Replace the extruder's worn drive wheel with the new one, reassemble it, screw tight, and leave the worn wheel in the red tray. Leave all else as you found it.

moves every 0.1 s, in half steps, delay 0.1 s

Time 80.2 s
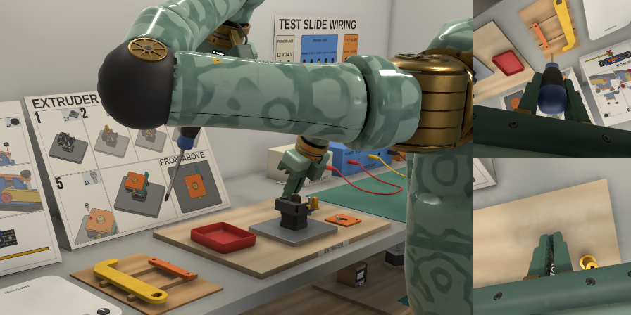C514 R534612613472592527568499574007e620547607 L488548502473593525404477483029e478526426

hold
hold
hold
R500492497
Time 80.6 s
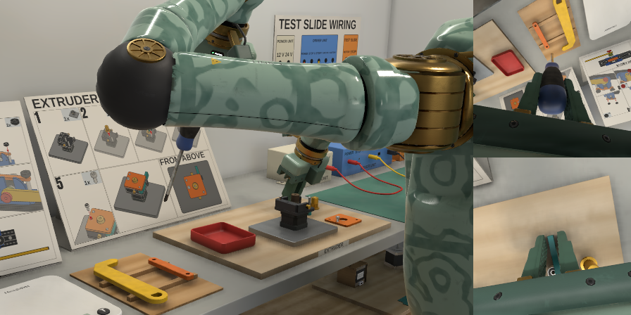C514 R534614614473592527568499574017e620548607 L487549502473593525404477483029e478527426

R502488499
R501476494
R502460486500498500500
R500446468500494500523
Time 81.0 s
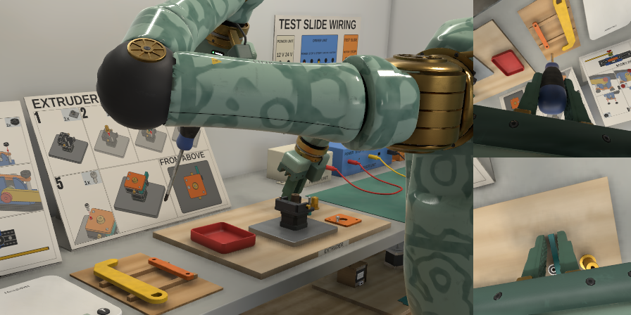C514 R535612613473592527568499574017e620547607 L488549502473593525404477483029e478526426

R499442447500490500500
R499440432500486500500
R501442424500484500500
R500450417500484500500
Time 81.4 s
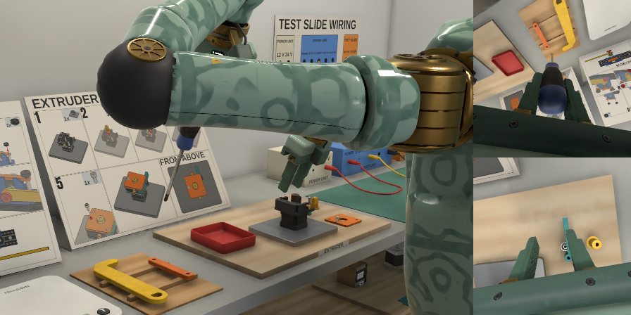C514 R535600603470592525563499578040e620541608 L488549502473593525404477483029e478526426

R499464411500484500500
R498478406500484500500
R500492405499484498500
R499498418499486498500
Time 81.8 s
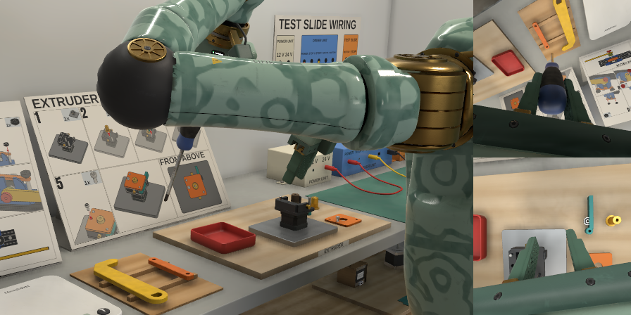C514 R535592585467592522553499585040e616537608 L488549502473593525404477483029e478526426

R499500442500490500500
R500498468
R502498486498498501500
hold
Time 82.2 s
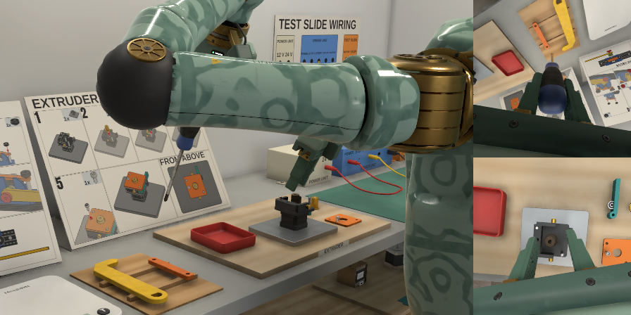C514 R534592573466592520547498588040e610537606 L488549502473593525404477483029e478526426

hold
R500500500
hold
R500500500500500500485
R497506500500502500500
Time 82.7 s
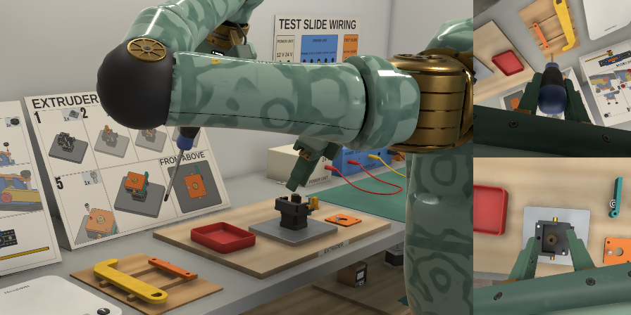C514 R534592572466592519547499588040e611537606 L488549502473593525404477483029e478526426

R496512498500504500500
R496518498500504500500
R499520498
R499518498
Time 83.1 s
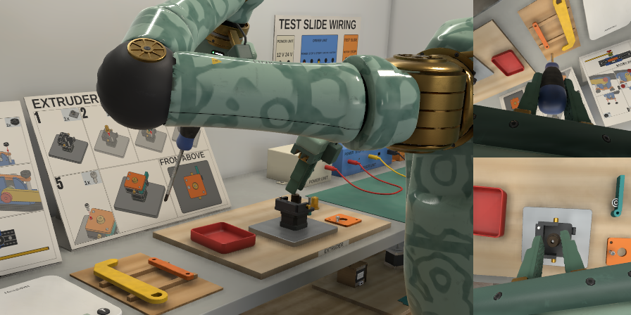C514 R534594572466592519549499587025e610538605 L488549502473593525404477483029e478526426

R500514500
hold
hold
hold
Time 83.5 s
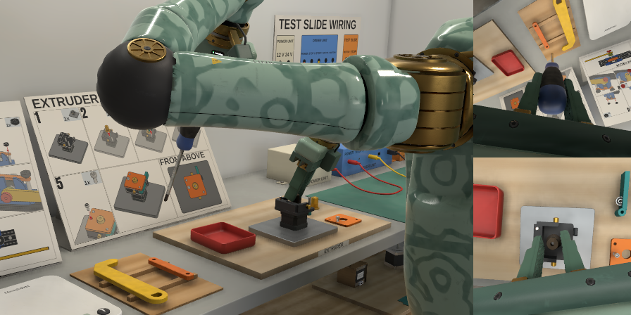C514 R533598572466592519549499587025e609540605 L488549502473593525404477483029e478526426

R502500499500502500475
hold
hold
hold
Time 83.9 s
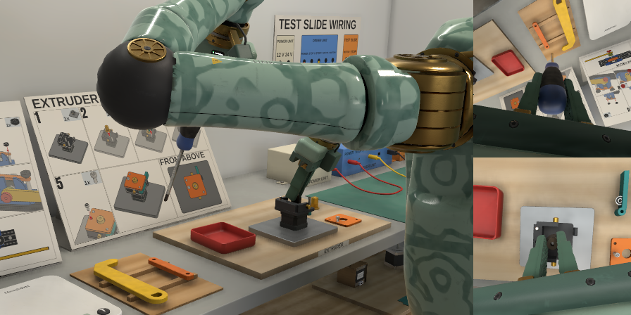C514 R534598572466592520549499587015e609540605 L488549502473593525404477483029e478526426

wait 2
R502494499
R502488499
R502480499
R502472499e501478502
R502468499e501474502
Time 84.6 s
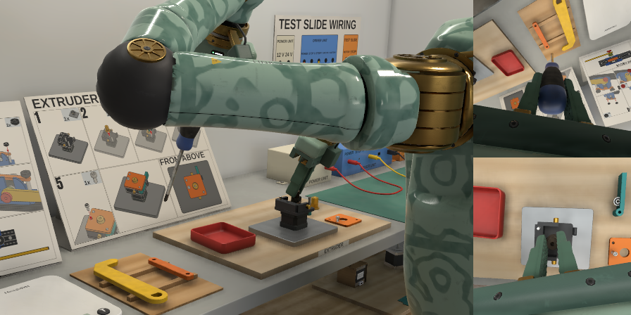C514 R534595572466592520549499587015e609539605 L488549502473593525404477483029e478526426

R499468498500498500500
R487474492500494500500
R472482485500488500500
R450494474500478500500
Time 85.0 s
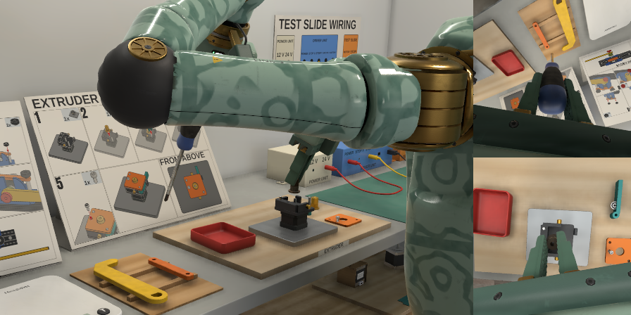C514 R532589571466592519547499588015e609535605 L488549502473593525404477483029e478526426

R432504462500470500500
R422512455500466500500
R419514454498464501500
R423522456498464501500
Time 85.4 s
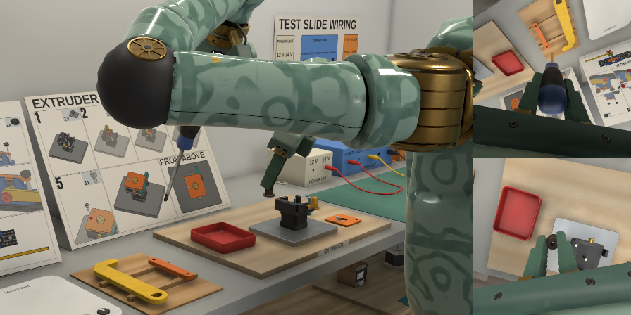C514 R518591563464593511527499596015e598535600 L488549502473593525404477483029e478526426

R428532460498464501500
R438546463501464502500
R447558469501464502500
R461558476500470503500
